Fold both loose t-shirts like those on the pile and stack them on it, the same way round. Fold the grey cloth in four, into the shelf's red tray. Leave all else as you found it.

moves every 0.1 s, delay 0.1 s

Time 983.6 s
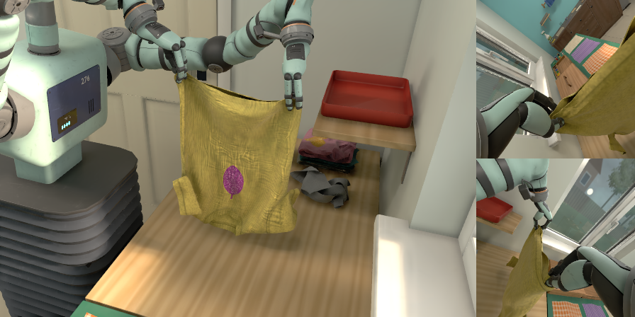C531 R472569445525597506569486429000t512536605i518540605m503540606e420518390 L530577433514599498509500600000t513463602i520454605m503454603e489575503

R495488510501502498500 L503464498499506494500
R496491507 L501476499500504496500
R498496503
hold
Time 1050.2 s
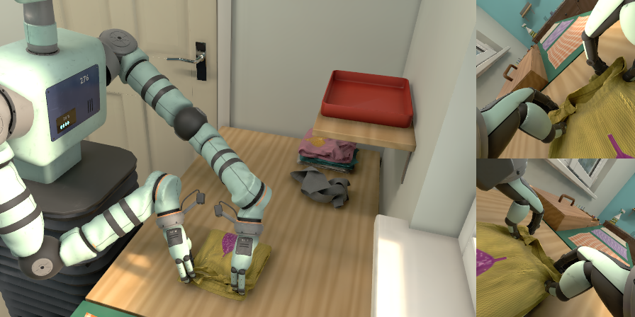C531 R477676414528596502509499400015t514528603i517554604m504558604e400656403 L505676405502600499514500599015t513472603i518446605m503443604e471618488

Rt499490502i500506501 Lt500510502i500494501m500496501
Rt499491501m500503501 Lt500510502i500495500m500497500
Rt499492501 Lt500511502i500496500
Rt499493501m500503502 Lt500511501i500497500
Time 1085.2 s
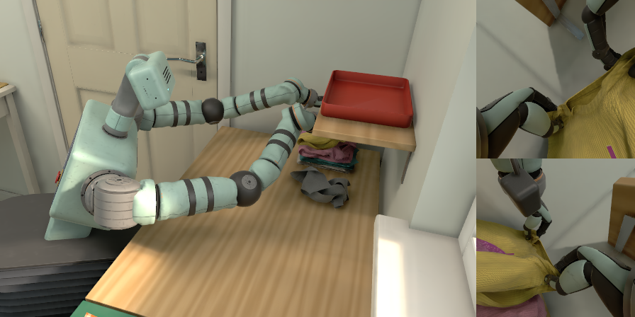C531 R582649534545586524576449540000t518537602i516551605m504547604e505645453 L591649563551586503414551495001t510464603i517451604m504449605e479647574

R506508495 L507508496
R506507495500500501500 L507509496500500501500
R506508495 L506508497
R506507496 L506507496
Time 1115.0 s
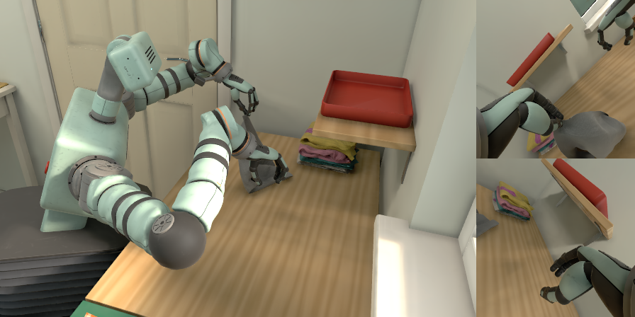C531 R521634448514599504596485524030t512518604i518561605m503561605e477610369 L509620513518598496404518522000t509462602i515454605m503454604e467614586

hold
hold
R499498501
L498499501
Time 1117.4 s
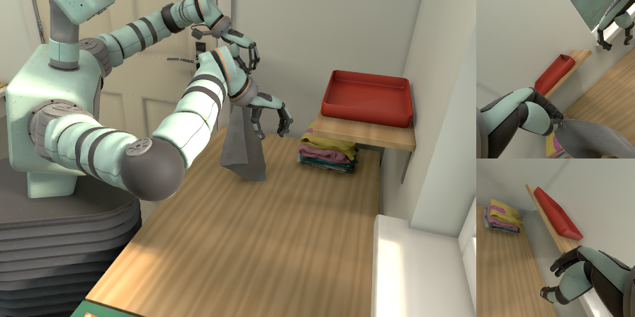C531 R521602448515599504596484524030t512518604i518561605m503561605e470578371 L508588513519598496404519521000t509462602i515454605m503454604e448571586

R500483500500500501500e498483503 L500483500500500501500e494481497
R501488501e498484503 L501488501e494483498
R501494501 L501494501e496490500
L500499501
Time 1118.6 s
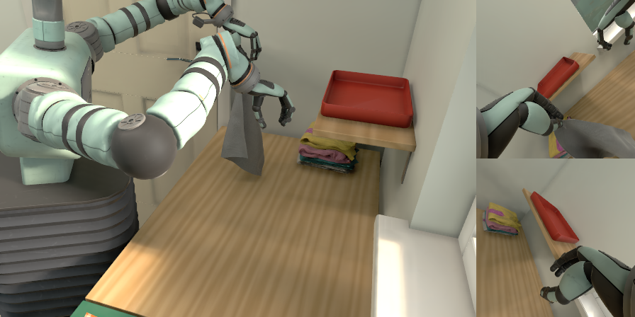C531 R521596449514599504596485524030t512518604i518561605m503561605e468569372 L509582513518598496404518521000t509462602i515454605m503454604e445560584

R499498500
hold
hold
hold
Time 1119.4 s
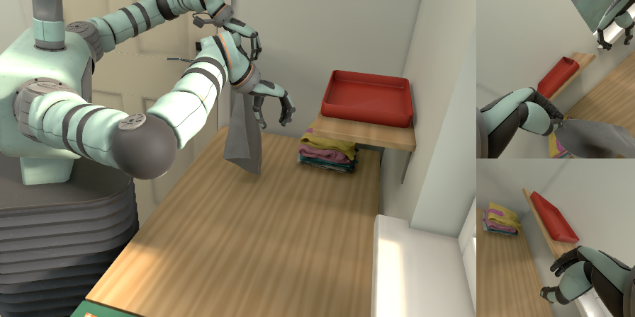C531 R522596449514599504596485524030t512518604i518561605m503561605e468569372 L509582513518598496404518521000t509462602i515454605m503454604e445560584

hold
hold
hold
hold
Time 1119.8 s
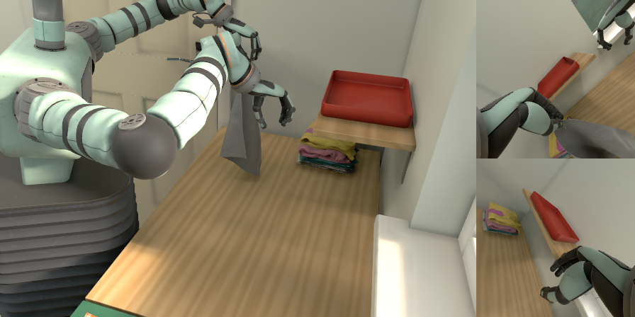C531 R522596449514599504596485524030t512518604i518561605m503561605e468569372 L509582513518598496404518521000t509462602i515454605m503454604e445560584

hold
hold
hold
hold
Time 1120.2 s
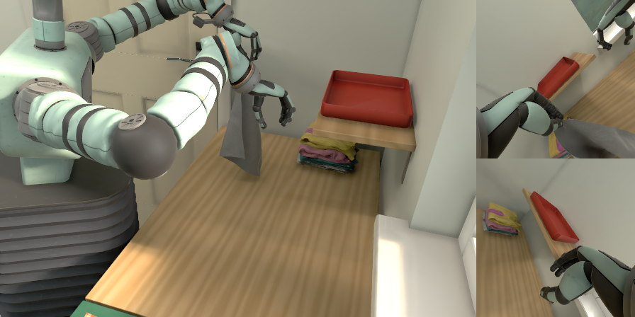C531 R522596449514599504596485524030t512518604i518561605m503561605e468569372 L509582513518598496404518521000t509462602i515454605m503454604e445560584

hold
hold
hold
hold
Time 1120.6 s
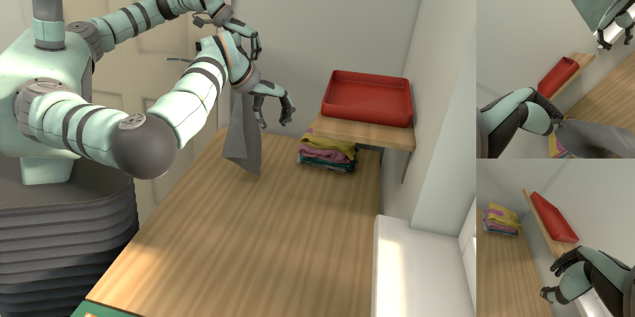C531 R522596449514599504596485524030t512518604i518561605m503561605e468569372 L509582513518598496404518521000t509462602i515454605m503454604e445560584

hold
hold
hold
hold
hold
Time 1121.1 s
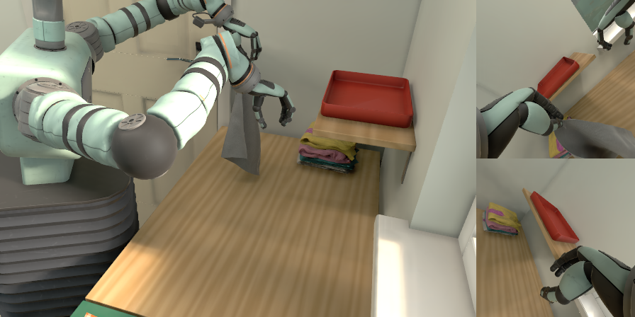C531 R522596449514599504596485524030t512518604i518561605m503561605e468569372 L509582513518598496404518521000t509462602i515454605m503454604e445560584

hold
hold
hold
hold
hold
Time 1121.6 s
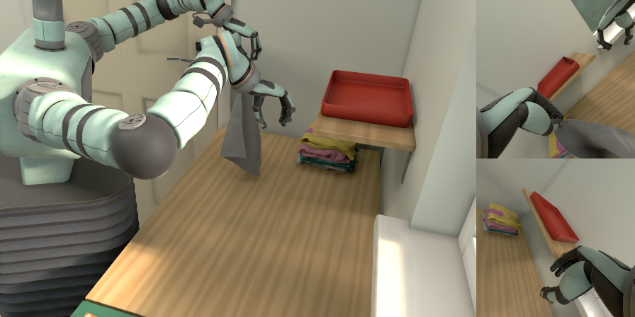C531 R522596449514599504596485524030t512518604i518561605m503561605e468569372 L509582513518598496404518521000t509462602i515454605m503454604e445560584

hold
hold
hold
hold
B500500498
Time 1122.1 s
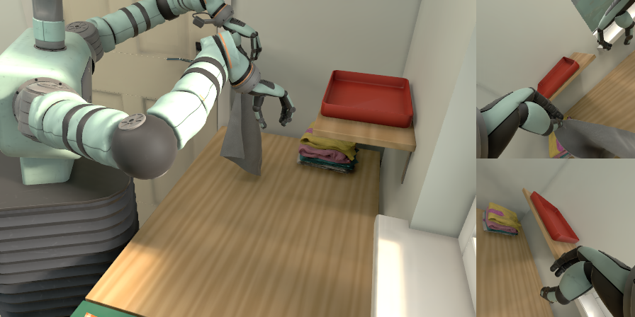C531 R522596449514599504596485524030t512518604i518561605m503561605e468569371 L509582513518598496404518521000t509462602i515454605m503454604e445560584

B500500489
B499500475
B499500461
B499500449
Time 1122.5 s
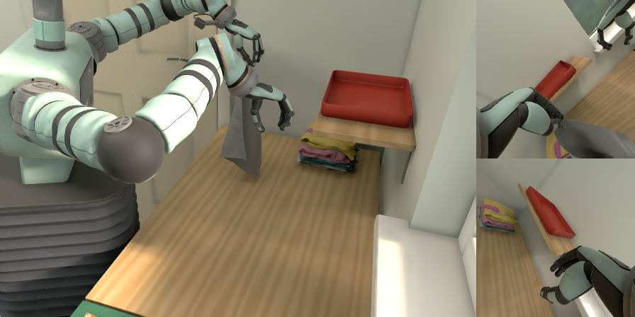C531 R520596442514599503597485519030t512518604i518561605m503561605e464569368 L510582507517598495405518527000t509462602i515454605m503454604e449560582

B499500440
B498500433
B498501430
B498501431
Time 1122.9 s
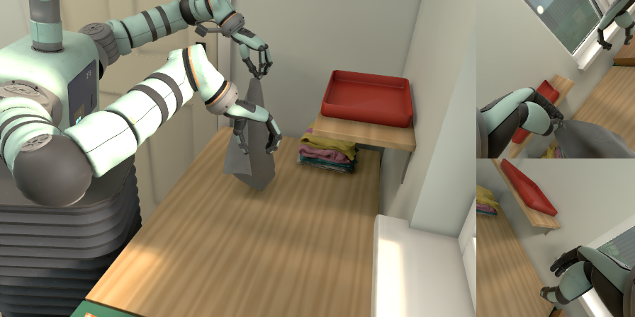C531 R510596415515599500599485500030t512518604i518561605m503561605e442569355 L513582481516598492412518544000t509462602i515454605m503454604e466560568

B498500434
B498500440
B499500449
B499500462
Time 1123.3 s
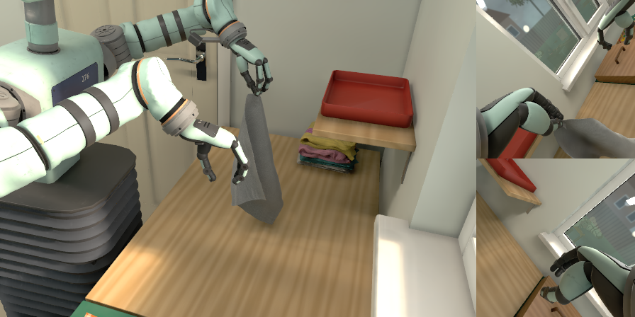C531 R495596392515599497597485481030t512518604i518561605m503561605e416569346 L511582455514598489423518561000t509462602i515454605m503454604e482560549

B500500475
B500500489
Lm501505498
hold
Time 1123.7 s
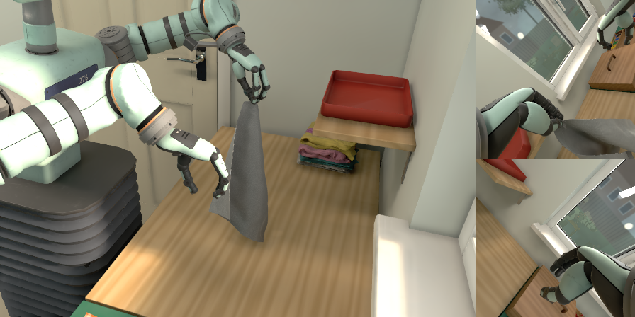C531 R489596384514599496596485475030t512518604i518561605m503561605e404569344 L509582447513598488427518565000t509462602i515454605m503454604e488560541

hold
hold
hold
hold
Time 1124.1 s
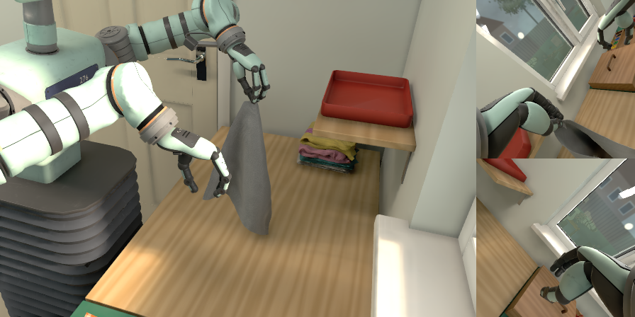C531 R489596385514599496596485475030t512518604i518561605m503561605e405569344 L509582448513598488426518565000t509462602i515454605m503453604e488560541

hold
hold
hold
hold
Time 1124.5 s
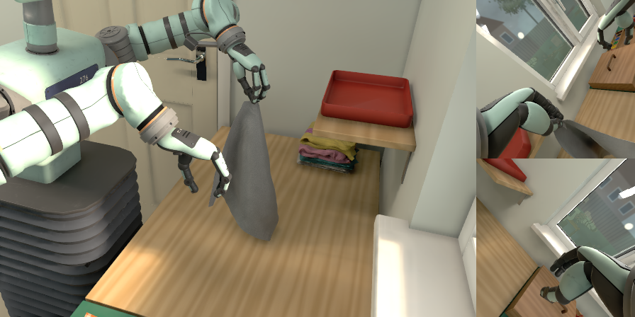C531 R489596385514599496596485475030t512518604i518561605m503561605e405569344 L509582448513598488426518565000t509462602i515454605m503453604e488560541

hold
hold
hold
hold
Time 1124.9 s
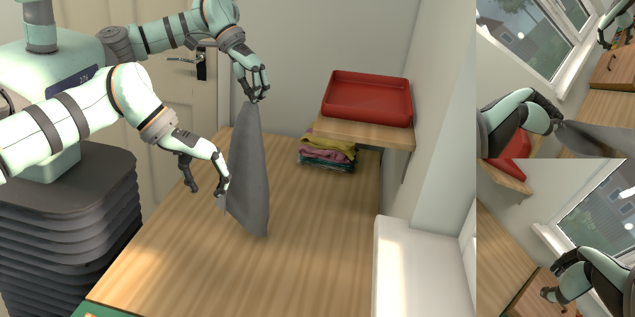C531 R489596385514599496596485475030t512518604i518561605m503561605e405569344 L509582448513598488426518565000t509462602i515454605m503453604e488560541

hold
hold
hold
hold
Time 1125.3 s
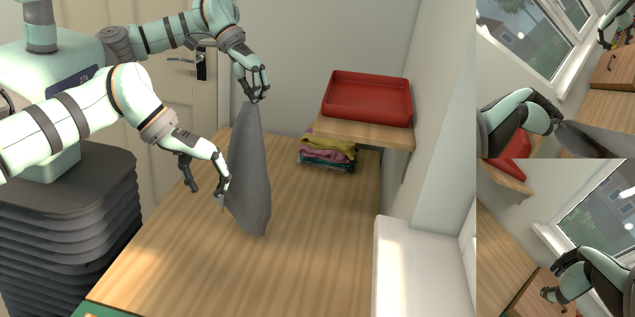C531 R489596385514599496596485475030t512518604i518561605m503561605e405569344 L509582448513598488426518565000t509462602i515454605m503453604e488560541

hold
hold
hold
hold
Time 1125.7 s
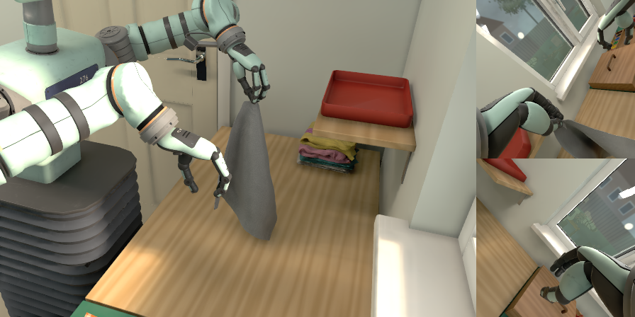C531 R489596385514599496596485475030t512518604i518561605m503561605e405569344 L509582448513598488426518565000t509462602i515454605m503453604e488560541

hold
hold
hold
hold
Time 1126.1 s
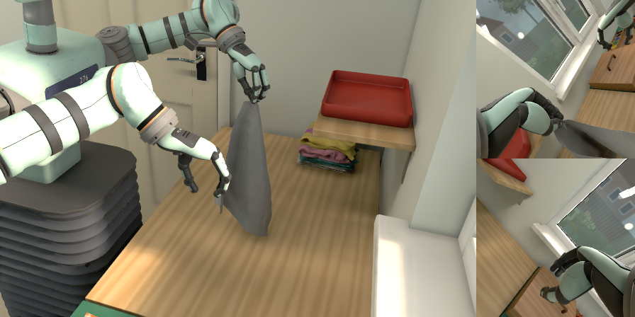C531 R489596385514599496596485475030t512518604i518561605m503561605e405569344 L509582448513598488426518565000t509462602i515454605m503453604e488560541

hold
hold
hold
hold
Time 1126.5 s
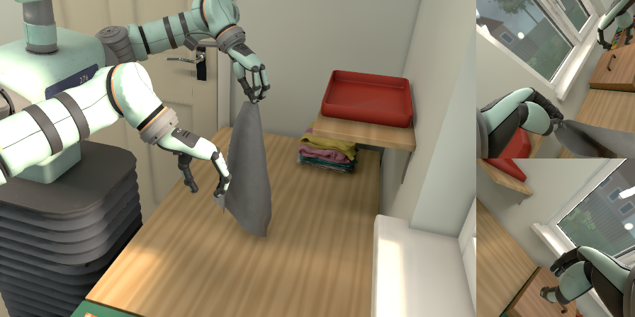C531 R489596385514599496596485475030t512518604i518561605m503561605e405569344 L509582448513598488426518565000t509462602i515454605m503453604e488560541

hold
hold
hold
hold
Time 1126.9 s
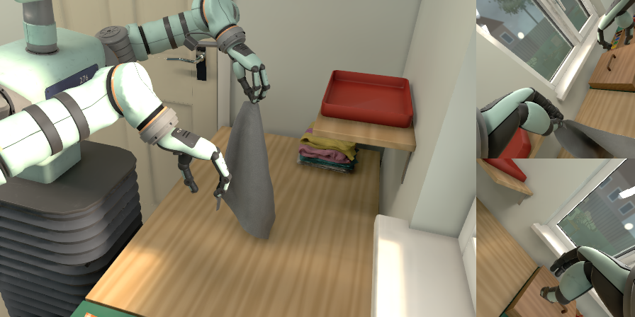C531 R489596385514599496596485475030t512518604i518561605m503561605e405569344 L509582448513598488426518565000t509462602i515454605m503453604e488560541

hold
hold
hold
hold
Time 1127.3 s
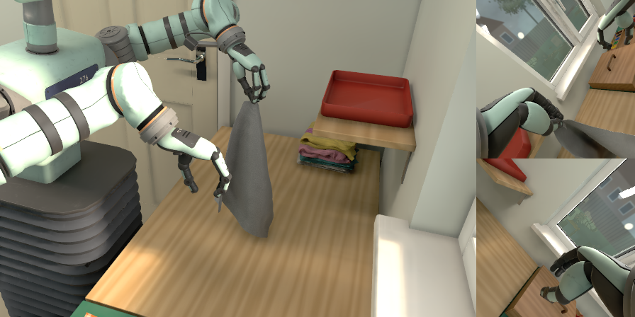C531 R489596385514599496596485475030t512518604i518561605m503561605e405569344 L509582448513598488426518565000t509462602i515454605m503453604e488560541

hold
hold
hold
hold
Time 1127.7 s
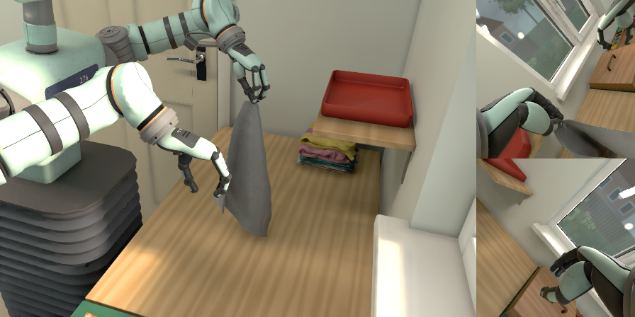C531 R489596385514599496596485475030t512518604i518561605m503561605e405569344 L509582448513598488426518565000t509462602i515454605m503453604e488560541

hold
hold
hold
hold
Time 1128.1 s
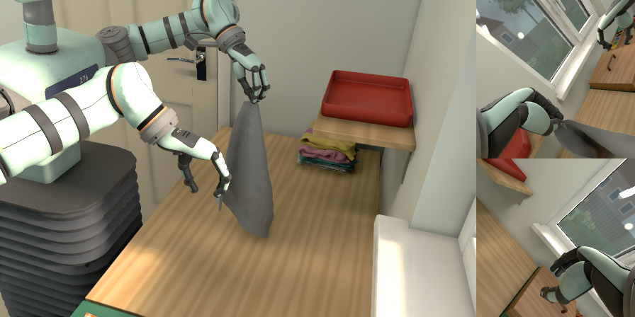C531 R489596385514599496596485475030t512518604i518561605m503561605e405569344 L509582448513598488426518565000t509462602i515454605m503453604e488560541

hold
hold
hold
hold
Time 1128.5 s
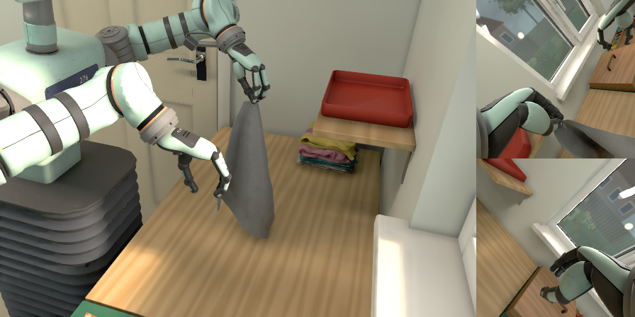C531 R489596385514599496596485475030t512518604i518561605m503561605e405569344 L509582448513598488426518565000t509462602i515454605m503453604e488560541

hold
hold
hold
hold
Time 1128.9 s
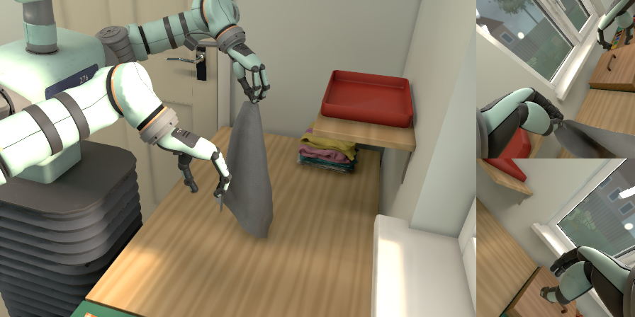C531 R489596385514599496596485475030t512518604i518561605m503561605e405569344 L509582448513598488426518565000t509462602i515454605m503453604e488560541

hold
hold
hold
hold
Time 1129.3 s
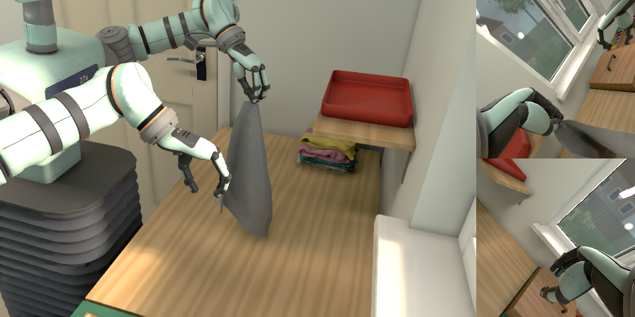C531 R489596385514599496596485475030t512518604i518561605m503561605e405569344 L509582448513598488426518565000t509462602i515454605m503453604e488560541

hold
hold
hold
hold
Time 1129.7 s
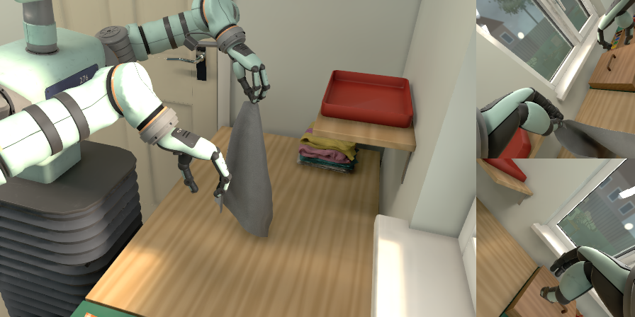C531 R489596385514599496596485475030t512518604i518561605m503561605e405569344 L509582448513598488426518565000t509462602i515454605m503453604e488560541

hold
hold
hold
hold
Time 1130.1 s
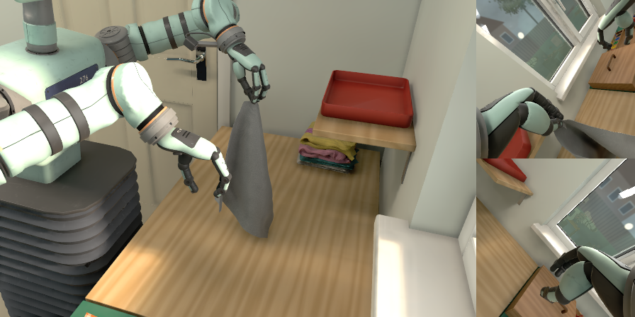C531 R489596385514599496596485475030t512518604i518561605m503561605e405569344 L509582448513598488426518565000t509462602i515454605m503453604e488560541

hold
hold
hold
hold
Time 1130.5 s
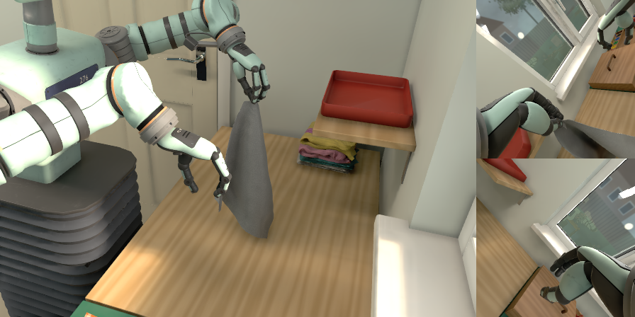C531 R489596385514599496596485475030t512518604i518561605m503561605e405569344 L509582448513598488426518565000t509462602i515454605m503453604e488560541

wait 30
R499500502501500500500
R499508505507498499500t500499500i500501500m500501500
R499516509513496499500t500498500i500502500m500503500
R499519510515495498500
R499520511515495498500t501498500i500502500
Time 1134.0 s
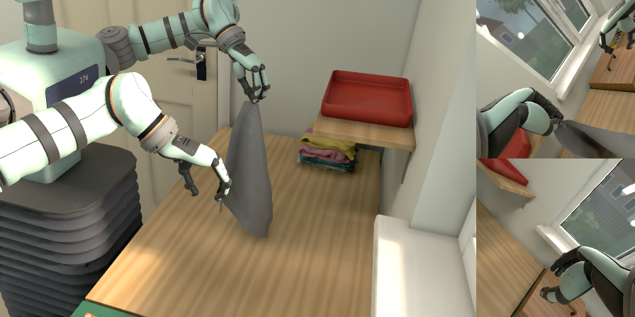C531 R489600387515599507596487476031t512517604i518561605m503562605e403572343 L509582448513598488426518565000t509462602i515454605m503453604e488560541

R499519511516495498500t501498500i500502500m500502500
R499519511516495498500t500497500i500502500
R499520511516496498500t500497500i500502500m500502500
R499520512515496499500
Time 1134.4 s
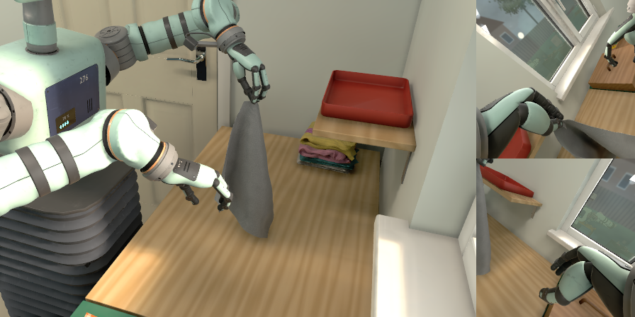C531 R489609393516594532598490481036t513515604i518564605m503564605e398579341 L509582447513598488426518565000t509462602i515454605m503453604e488560541

R500519516514496499500i500501500
R501518519514497499500
R501517520514498499500
R501517521514497499500
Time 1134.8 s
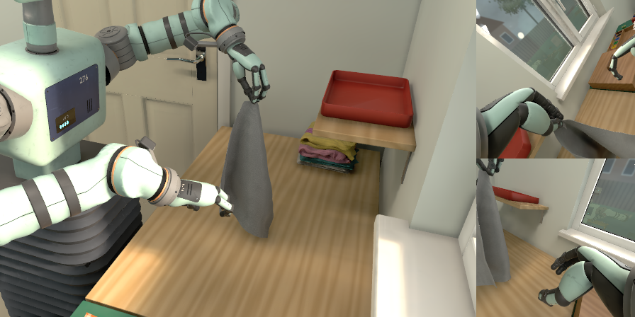C531 R489618400515584553598493484040t513513604i518565605m503566605e397588341 L509582447513598488426518565000t509462602i515454605m503453604e488560541

R501518522513497499500
R501518522513498499500
R501518521513498499500
R501518521514497499500
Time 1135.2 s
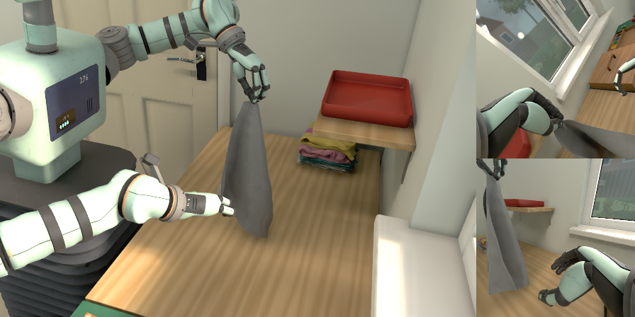C531 R490626410513571570599494487040t513513604i518565605m503566605e398599343 L509582447513598488426518565000t509462602i515454605m503453604e488560541

R501518521514497500500
R501516520512498500500
R501509513507499499500
hold
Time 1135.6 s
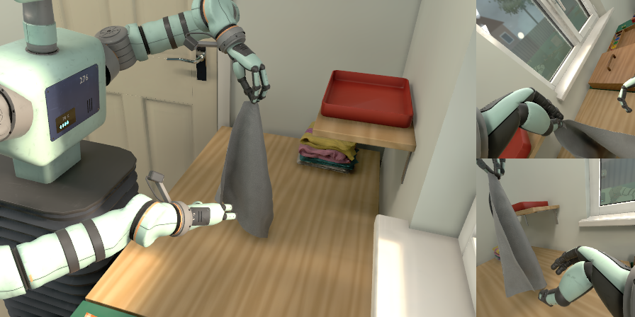C531 R491634419510555583599497490040t513513604i518565605m503566605e400610346 L509582447513598488426518565000t509462602i515454605m503453604e488560541

hold
R499498501500500500500
hold
R499498501
R499499502t500501500m500499500
R501502508
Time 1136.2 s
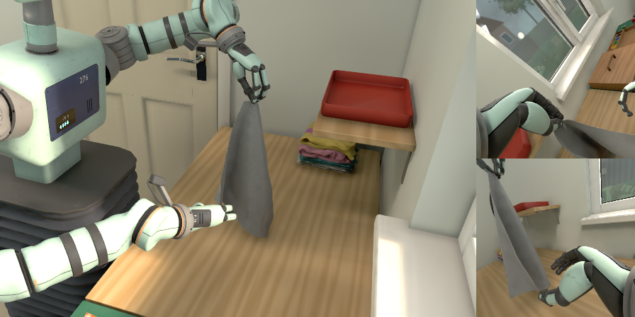C531 R491635420510553584599496490040t513513604i518565605m503566605e400611347 L509582448513598488426518565000t509462602i515454605m503453604e488560541

R502505514
R503506517t500505500i500497500m500498500
R504507518t500502500i500498500
R504507517t500504500i500497500
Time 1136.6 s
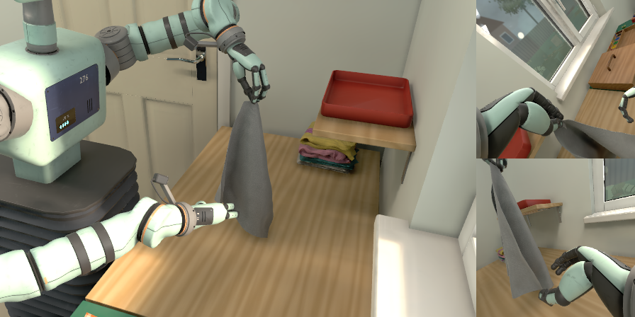C531 R492638425510553584599496490038t513514604i518565605m503564605e403615350 L509582448513598488426518565000t509462602i515454605m503453604e488560541

R503506517t500499500i500499500
R503506517t500499500
R503506515t500499500
R501503510
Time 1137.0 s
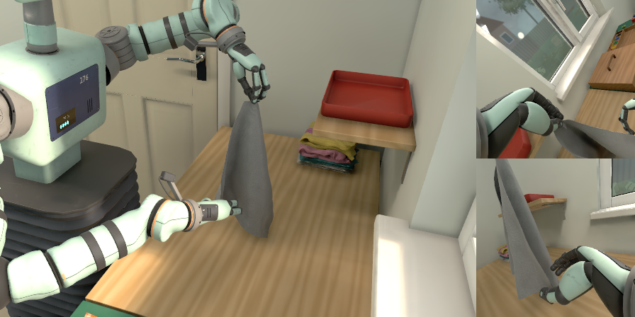C531 R494641432510553584599496491034t513516604i518562605m503563605e406621355 L509582448513598488426518565000t509462602i515454605m503453604e488560541

hold
hold
Rt500503500i500498500m500497500
Rt500505500i500497500m500498500
Rt500502500i500498500m500498500
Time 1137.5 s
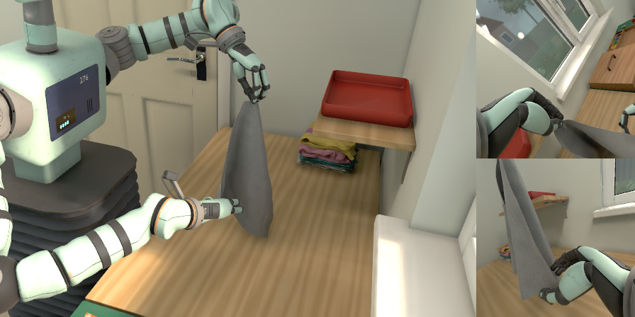C531 R495642435510553584599496490034t513516604i518562605m503563605e407623356 L509582448513598488426518565000t509462602i515454605m503453604e488560541

Rt500505499i500496499m500498499
Rt500502500i500498500m500497500
Rt500503500m500499500
Rt500508498i500495499m500498499
Rt500501500i500499500m500499500
Rt500506499i500496500m500497500
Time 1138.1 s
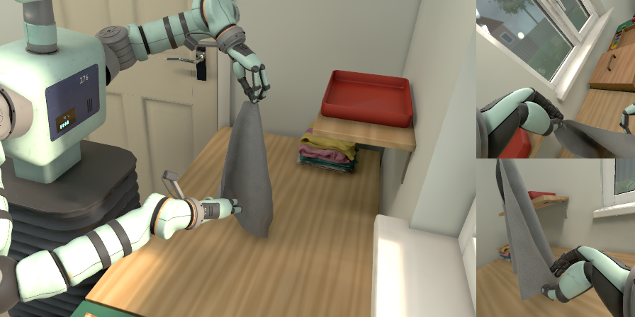C531 R495642435510553584599496490023t513523604i518557605m503559605e407623356 L509582448513598488426518565000t509462602i515454605m503453604e488560541

Rt500498501i500500501m500497501
Rt500504500i500497500m500499500
Rt500497501i500501500m500499500
Rt500500501i500498500m500497500
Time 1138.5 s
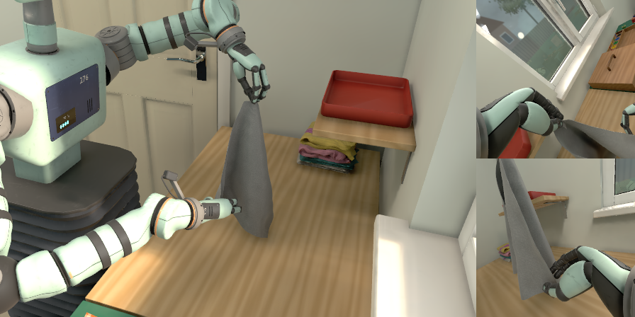C531 R495642435510553584599496490017t513526604i518554605m503556605e407623356 L509582448513598488426518565000t509462602i515454605m503453604e488560541

Rt500501500i500498500m500499500
Rt501509497i500493498m500497499
Rt500502500i500499500m500499500
Rt500501500i500499500m500498500
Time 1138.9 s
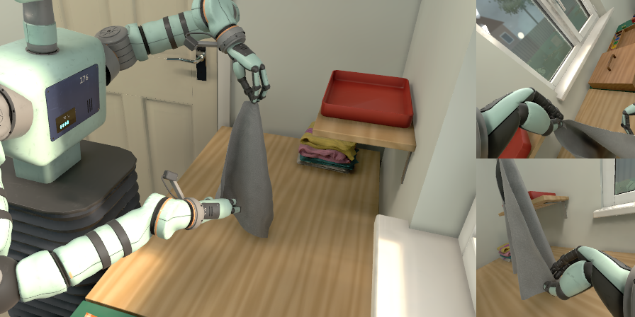C531 R495642435510553584599496490010t513529603i518551604m503554605e407623356 L509582448513598488426518565000t509462602i515454605m503453604e488560541

Rt499497501i500502501m500501501
Rt500506498i500496499m500498499
Rt500499500i500501500m500499500
Rt501506498i500496499m500497499
Rt501511496i499493497m500496498
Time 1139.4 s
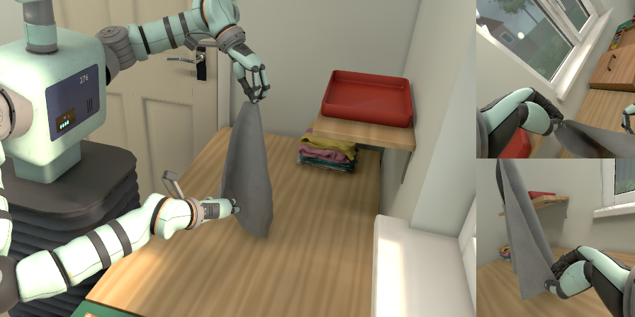C531 R495642435510553584599496490008t513531603i518550604m503552605e407623356 L509582448513598488426518565000t509462602i515454605m503453604e488560541

Rt502516494i499489496m500495498
hold
Rt499493503i501505502m500503502
Rt500499501i500500501m500502501
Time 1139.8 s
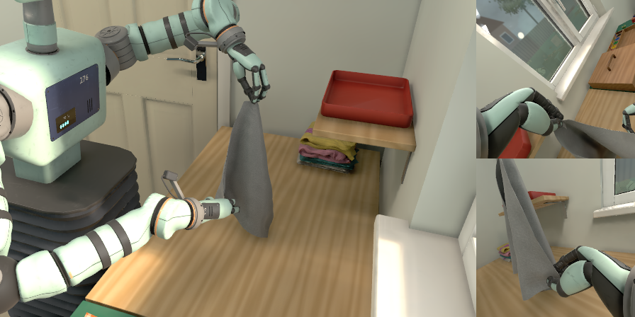C531 R495642435510553584599496490000t514537601i517547603m503548603e407623356 L509582448513598488426518565000t509462602i515454605m503453604e488560541

Rt501505498i500495498m500499500
Rt502514494i499489496m500495498
Rm500495498
Rt499493502i500504501m500502501
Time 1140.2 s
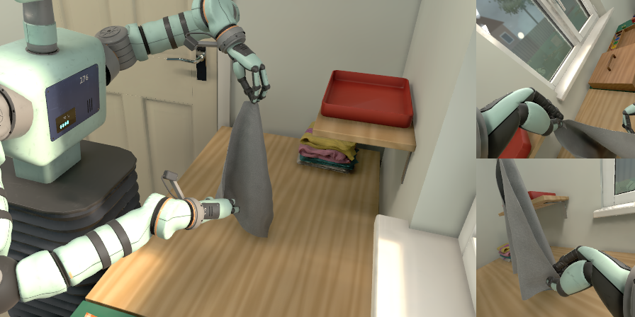C531 R495642435510553584599496490000t513536602i517547604m503548604e407623356 L509582448513598488426518565000t509462602i515454605m503453604e488560541

Rt500501500i501499500m500502501
Rt501508497i500494498m500499500
Rt502514494i500490496m500496499
Rt502513494
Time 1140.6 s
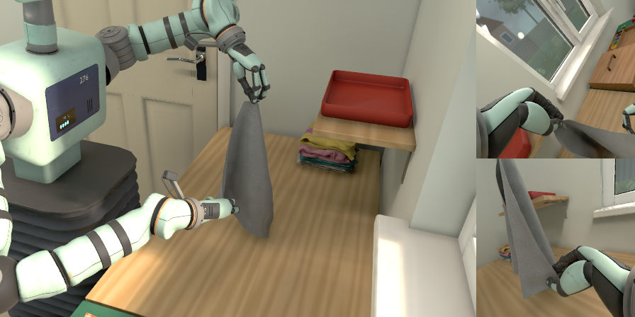C531 R495642435510553584599496490000t513536602i517547604m503548604e407623356 L509582448513598488426518565000t509462602i515454605m503453604e488560541

Rt502513495
Ri499491496
Ri499490496m501497499
hold
Rt502512494
Ri499489496m500496498
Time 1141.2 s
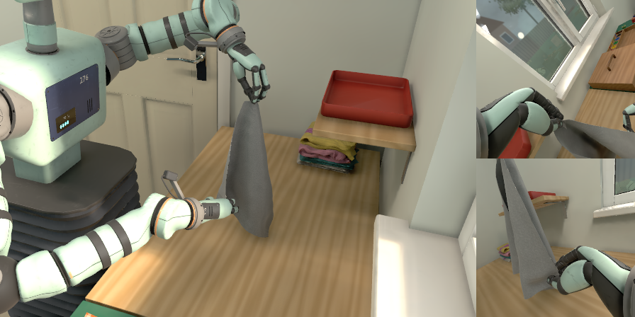C531 R495642435510553584599496490000t513538602i518547604m504547604e407623356 L509582448513598488426518565000t509462602i515454605m503453604e488560541

Rt502513494
hold
hold
Ri500489495
